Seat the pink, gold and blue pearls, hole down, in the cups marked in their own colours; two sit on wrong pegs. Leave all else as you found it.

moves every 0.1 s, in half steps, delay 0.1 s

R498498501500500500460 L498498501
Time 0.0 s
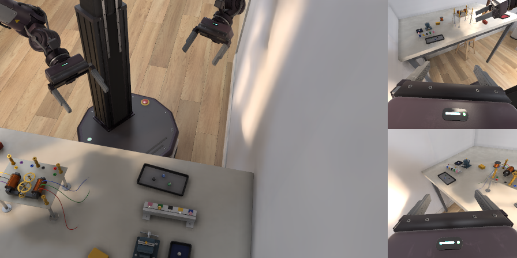C552 R446688415564539434427506432110e368607427 L524685468451547426421513560110e562623589

R510496490501502502460
R527492473503508503460
R544490453505512503500 L500500503
R557490437505516503460
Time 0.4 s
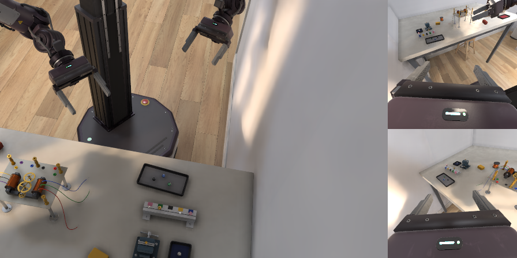C552 R450688410561541432424506436093e369607426 L524685468451547426421513560110e562623589

R565492431507518505460
R567494430508520506460
R565496428508522506460
R564500430508522506500
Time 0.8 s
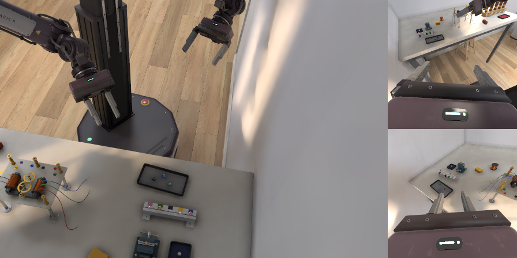C552 R465686394549546426415505448035e371613425 L524685468451547426421513560110e562623589

R564506430508524506500
R564510430507524505500
R565514431507524505500
R563520432507524505500
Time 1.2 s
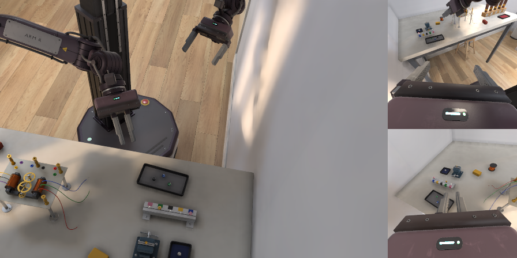C552 R479688378532552421406504465017e378634432 L524685468451547426421513560110e562623589

R563526435507522505500
R560530438504520505500
R554532446504516505500
R541532456503514503500
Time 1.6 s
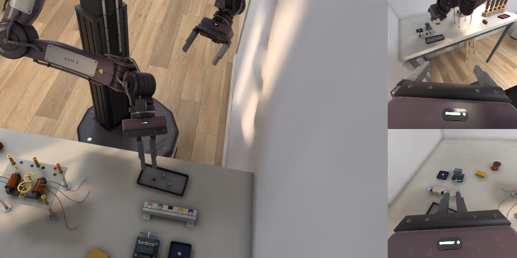C552 R494694363516556419402501481017e401651431 L524685468451547426421513560110e562623589

R529528469501510502500
R518522480501506502500
R507512489
R500504497
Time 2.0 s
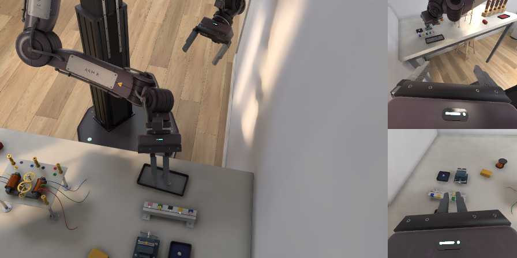C552 R500700357510558419401499488017e415655430 L524685468451547426421513560110e562623589

hold
hold
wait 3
R496498501
hold
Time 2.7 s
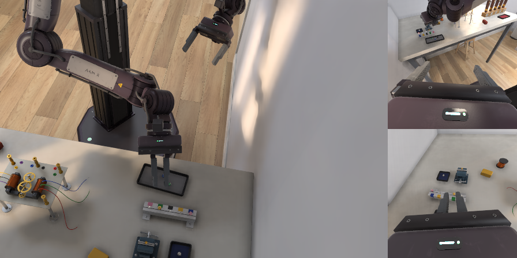C552 R500701356510558419401499488017e415655430 L524685468451547426421513560110e562623589

R498498501
hold
hold
R498504488
R498512473
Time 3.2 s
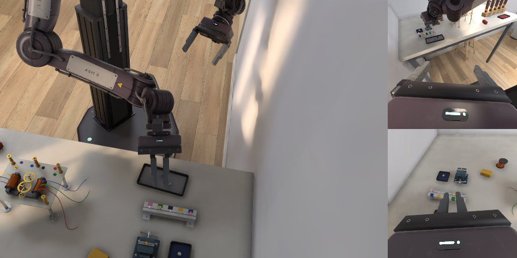C552 R500701356510558419401499488017e415655430 L524685468451547426421513560110e562623589

R498524463
R498532460
R499534470
R500532484500500497500
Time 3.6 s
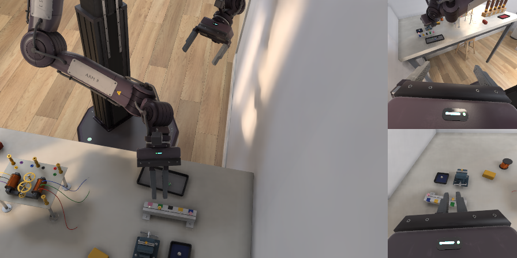C552 R500706348509558419401499488017e418656431 L524685468451547426421513560110e562623589

R499528496
R498520501
R498516501
R498512501
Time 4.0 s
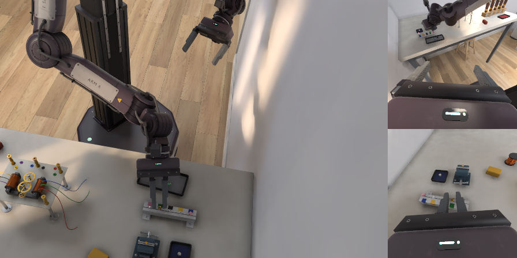C552 R500712346510558419401500488017e421657432 L524685468451547426421513560110e562623589

R498506501
R498502501
hold
R498500501
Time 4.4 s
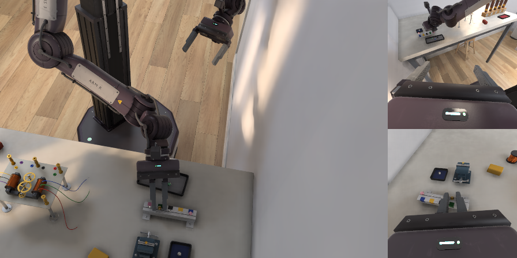C552 R500714346510558419401500488017e421657432 L524685468451547426421513560110e562623589

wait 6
R498498501500500500483
hold
hold
hold
hold
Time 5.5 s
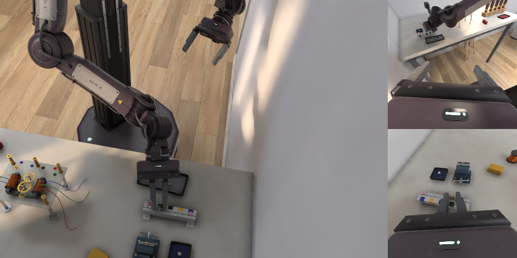C552 R500715346510558419401500488010e421657432 L524685468451547426421513560110e562623589

hold
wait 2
R498490501
R498482501e503502503
R501478502
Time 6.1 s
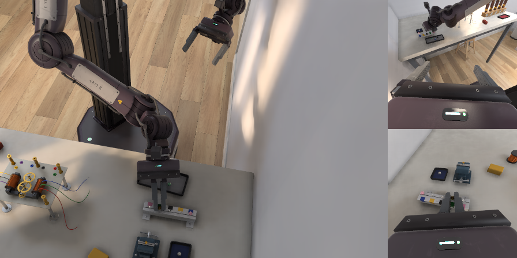C552 R501714346510558419401500488009e421657432 L524685468451547426421513560110e562623589

R508480501
R527484496
R547490495
R555498494
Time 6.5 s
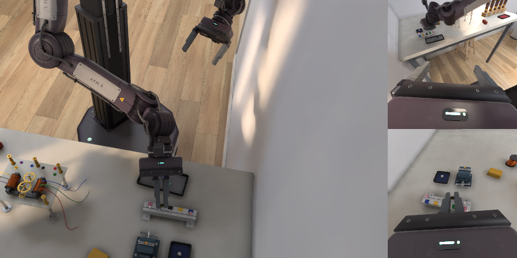C552 R503710345510558419401500488009e423657432 L524685468451547426421513560110e562623589

R552506494
R533508496
R511510501
R500508503
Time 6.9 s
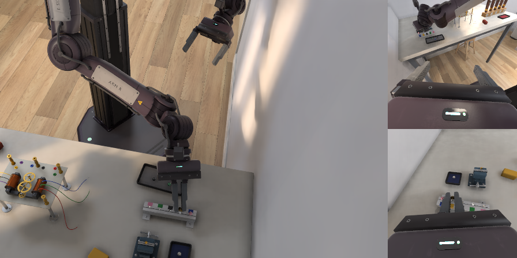C552 R514711344510558419401500488009e435656430 L524685468451547426421513560110e562623589

hold
R497500500
hold
hold
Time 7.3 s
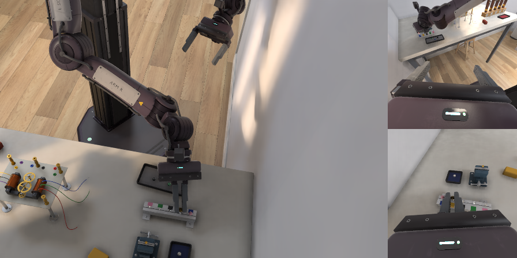C552 R514713344510558419401500488009e435657431 L524685468451547426421513560110e562623590

hold
R498500501
R497504503
hold
R498502501
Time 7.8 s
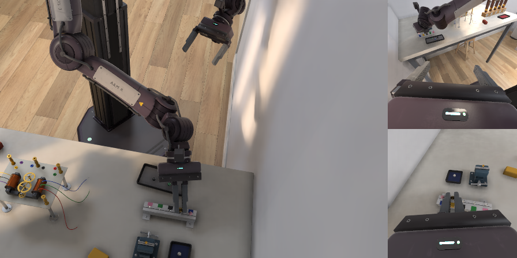C552 R514713344510558419401500488009e435657431 L524685468451547426421513560110e562623590

R498502501
hold
hold
R497498500
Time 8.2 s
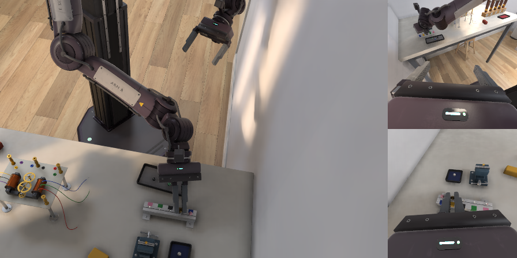C552 R514714344510558419401500488009e436657431 L524685468451547426421513560110e562623589

R499498498
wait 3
R497500500
hold
R497500500
hold
hold
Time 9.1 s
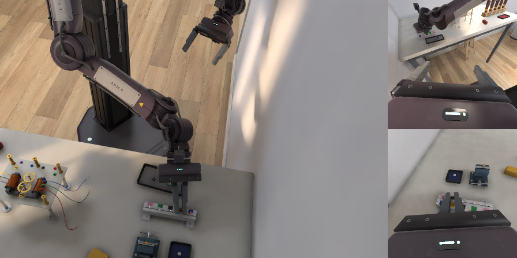C552 R514714344510558419401500488009e436656431 L524685468451547426421513560110e562623589

R498500501
hold
hold
R497500503
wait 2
R498498504
R498496504
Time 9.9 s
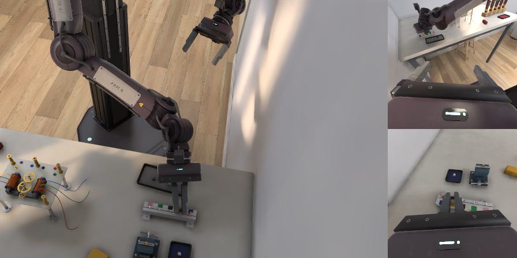C552 R514714344510558419401500488009e436657431 L524685468451547426421513560110e562623589

hold
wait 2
R498498507
hold
R498498504
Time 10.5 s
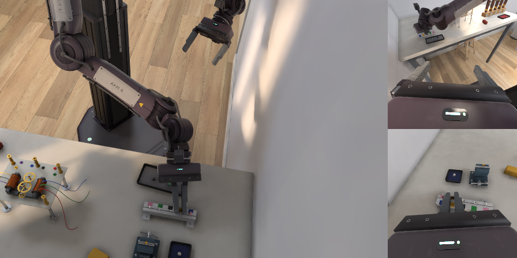C552 R514714344510558419401500488009e436657431 L524685468451547426421513560110e562623590

hold
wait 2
R498500504
R498502501
hold
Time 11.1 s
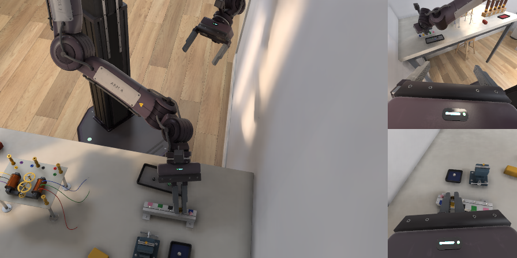C552 R514714344510558419401500488009e436657431 L524685468451547426421513560110e562623590

hold
hold
R498500501500500500510
R498498501500500500508
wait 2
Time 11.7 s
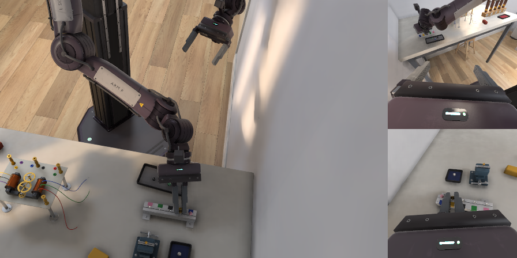C552 R514714344510558419401500488010e436657431 L524685468451547426421513560110e562623589

hold
hold
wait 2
R498490501
R498482501
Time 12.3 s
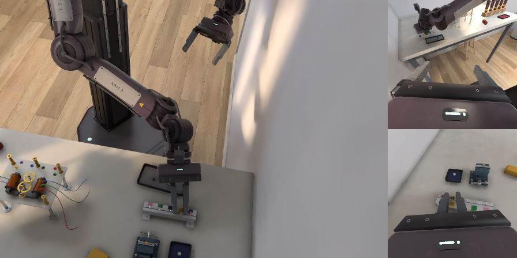C552 R514714344510558419401500488017e436657431 L524685468451547426421513560110e562623589

R500480500
R503480500
R514482499
R520490496
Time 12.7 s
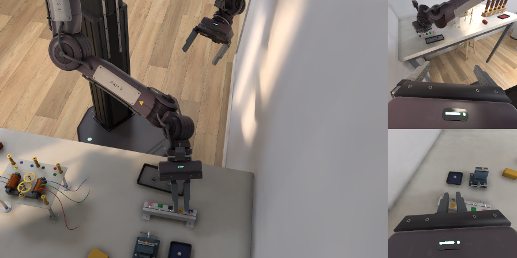C552 R515710344510558419401500488017e435656430 L524685468451547426421513560110e562623589

R523500497
R524506498
R516514500
R506518501
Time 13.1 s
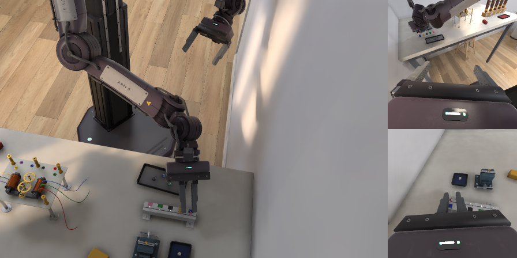C552 R520710343510558419401500488017e441655430 L524685468451547426421513560110e562623589

R500518503
R498510501500500500500
R497506500
hold
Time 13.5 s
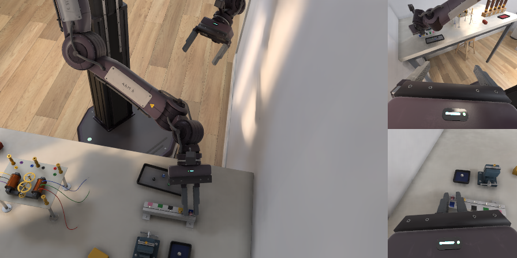C552 R521714343510558419401500488017e444655430 L524685468451547426421513560110e562623590

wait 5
R498498501500500500483
hold
hold
hold
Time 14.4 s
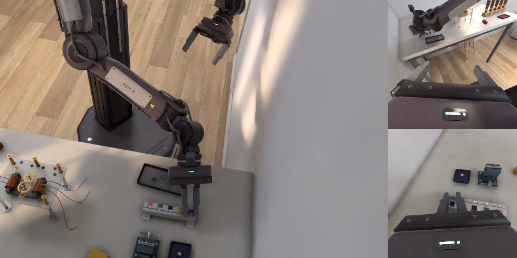C552 R521715343510558419401500488017e444655430 L524685468451547426421513560110e562623590

hold
hold
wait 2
R498490501
R497482503
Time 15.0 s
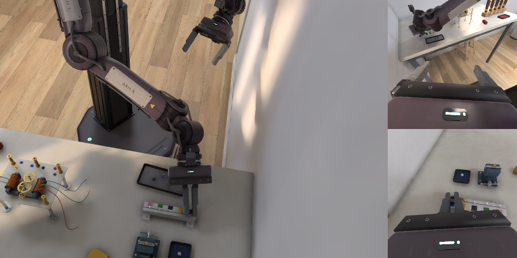C552 R521715343510558419401500488009e444655430 L524685468451547426421513560110e562623589

R494474502
R487478503
R463484505e465510505
R435490509
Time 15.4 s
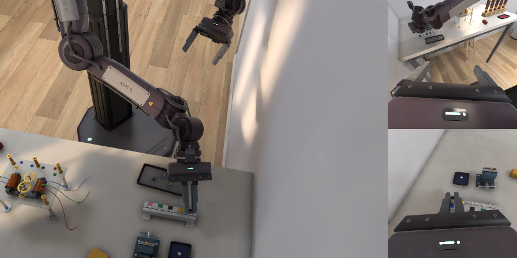C552 R520711343510558419401500488009e441655429 L524685468451547426421513560110e562623590

R416494512
R409498512
R415504513
R428508510
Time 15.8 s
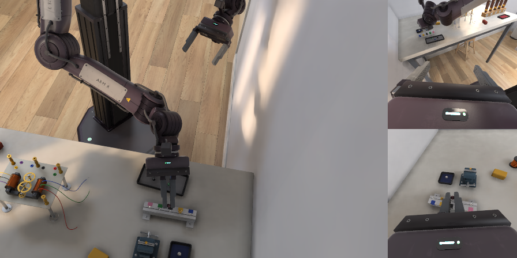C552 R504709346510558419401500488009e423657431 L524685468451547426421513560110e562623590

R457510507
R484512503
R496510501
hold
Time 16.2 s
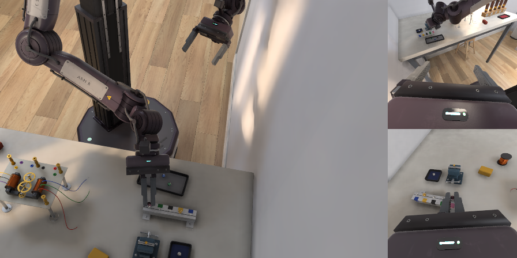C552 R493712347510558419401500488009e414657433 L524685468451547426421513560110e562623589

R500500503
hold
hold
hold
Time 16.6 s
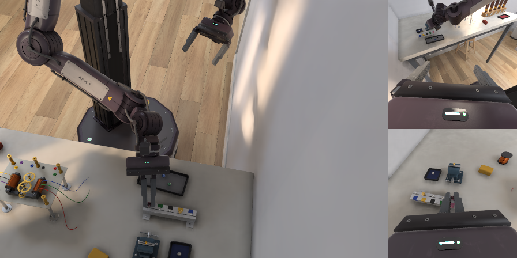C552 R494713347510558419401500488009e414657433 L524685468451547426421513560110e562623589

R500502500
R498504501
R498504501
hold
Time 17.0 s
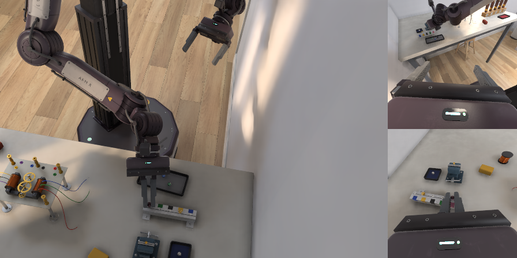C552 R494713347510558419401500488009e414657433 L524685468451547426421513560110e562623589

R498500501
hold
hold
R500500500
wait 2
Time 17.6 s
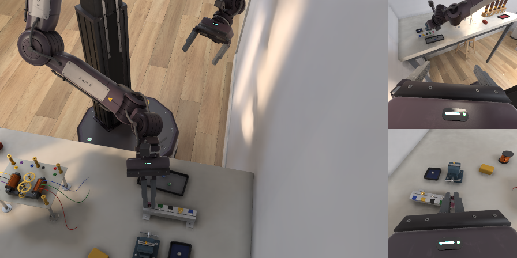C552 R494714347510558419401500488009e415657433 L524685468451547426421513560110e562623589

R499498498
hold
R497498497
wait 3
R499500498
hold
hold
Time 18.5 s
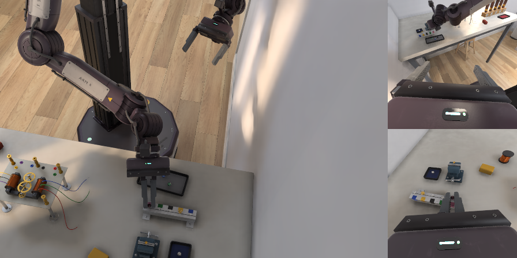C552 R494714347510558419401500488009e415657433 L524685468451547426421513560110e562623589

hold
R499500498
R497502500
R498502501
hold
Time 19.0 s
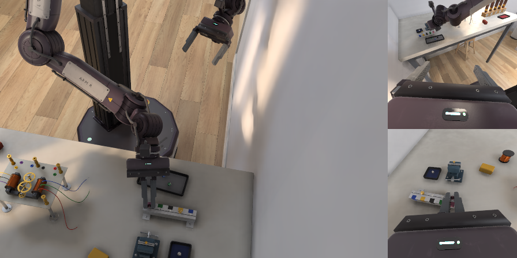C552 R494714347510558419401500488009e415657433 L524685468451547426421513560110e562623589

hold
R498500501500500500510
R498498501500500500508
hold
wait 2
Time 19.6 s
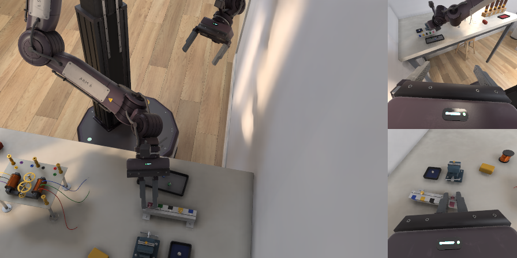C552 R494715347510558419401500488018e415657433 L524685468451547426421513560110e562623589

hold
hold
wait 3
R498490501
R498480501
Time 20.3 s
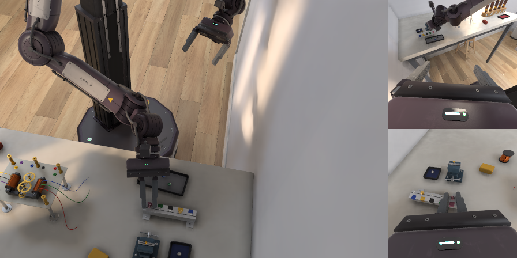C552 R494714347510558419401500488017e415657433 L524685468451547426421513560110e562623589

R498474501
R500472503503500500500
R503474516514504499500
R507478531526508494500
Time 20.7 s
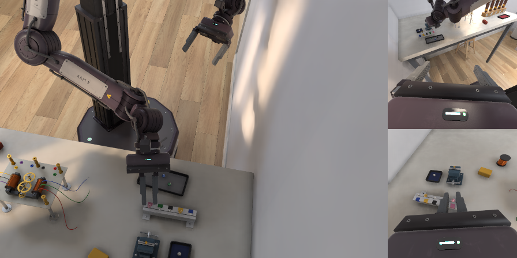C552 R494710347510559420401500488017e413656432 L524685468451547426421513560110e562623589

R510486541533508493500
R510492544533508493500
R510496544532510495500
R510500546532510497500
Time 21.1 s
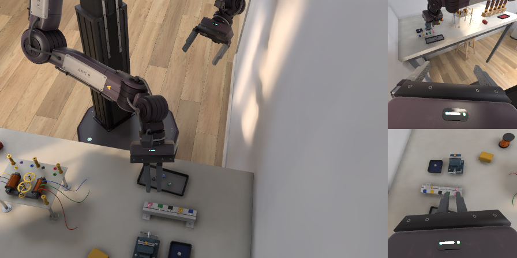C552 R496706356508577437400507496017e415659438 L524685468451547426421513560110e562623589

R510502546533510499500
R511504545534510498500
R510506544533512496500
R510508544532512497500
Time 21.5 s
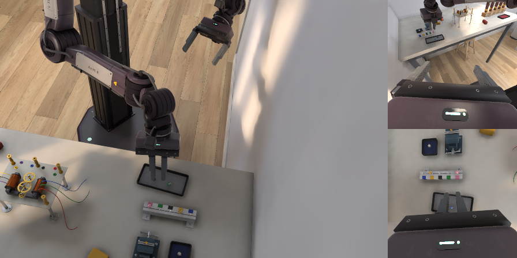C552 R499707366505591458401508506017e424663445 L524685468451547426421513560110e562623589

R509512542531512500500
R507518541533512502500
R509522536533512502500
R509524534531512500500
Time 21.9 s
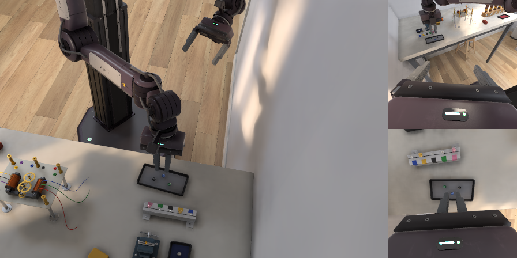C552 R501711375502598481402505517017e434665449 L524685468451547426421513560110e562623589

R505524525527510501500
R501524517521508501500
R499518508511504501500
R498512504
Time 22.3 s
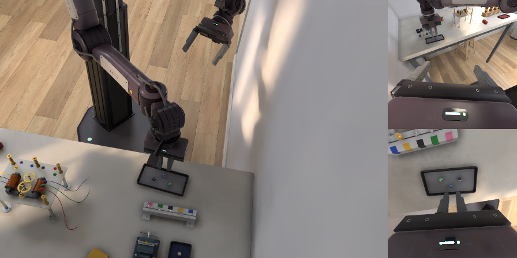C552 R502716380500600500403500525017e444664450 L524685468451547426421513560110e562623589

R498506501500500500500
hold
hold
hold
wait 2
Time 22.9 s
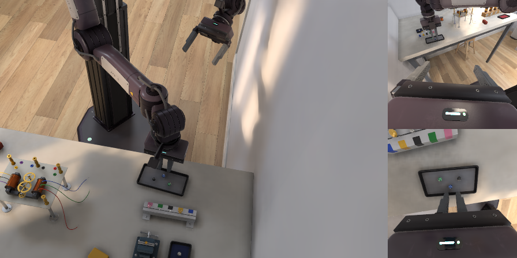C552 R502718380500600500403500525017e444663450 L524685468451547426421513560110e562623590

hold
R498498491500500500483
R496500483
R495500478
R495502478
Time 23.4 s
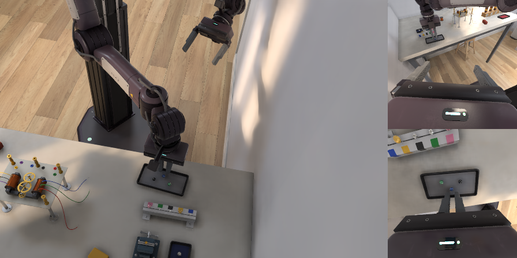C552 R502718378500600500403500525004e445663449 L524685468451547426421513560110e562623590

R495504481
R495508488
R496506495
R497504500
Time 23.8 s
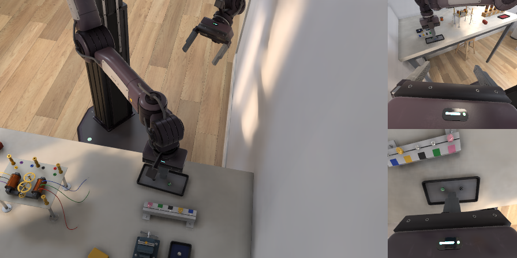C552 R502719374500600500403500524000e447662446 L524685468451547426421513560110e562623589

hold
R498502501
hold
hold
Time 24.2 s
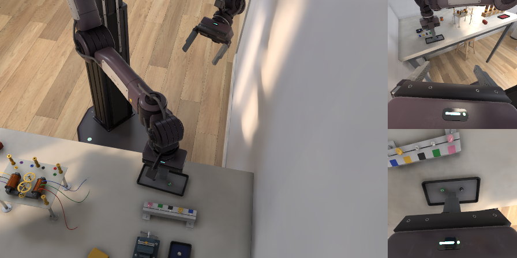C552 R502720374500600500403500524000e447662446 L524685468451547426421513560110e562623590

hold
R499500506
R500500510
R501500514
